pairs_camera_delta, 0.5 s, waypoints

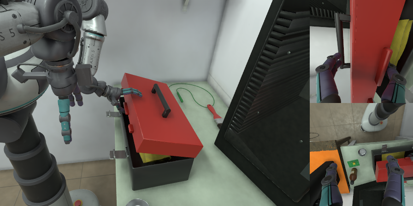R -146 26 350, -6 82 57, -18 -58 80, 83, tips 0 -50 96, 8 49 97, -8 49 97. L -77 -1 700, 78 35 51, -57 74 36, 74, tips 0 45 95, 8 -40 97, -8 -40 97. Camera 634, 6 -82 -57

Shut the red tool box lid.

R: position x=+0 y=+0 z=+0 thumb thumb_x=+0 thumb_y=+0 thumb_z=+0 index index_x=+0 index_y=+0 index_z=+0 middle middle_x=+0 middle_y=+0 middle_z=+0 | L: position x=-11 y=+20 z=+11 rotation rx=+0.0 ry=+0.9 rz=-1.1 grip=-19 thumb thumb_x=+0 thumb_y=-9 thumb_z=+2 index index_x=+0 index_y=+0 index_z=+0 middle middle_x=+0 middle_y=+0 middle_z=+0
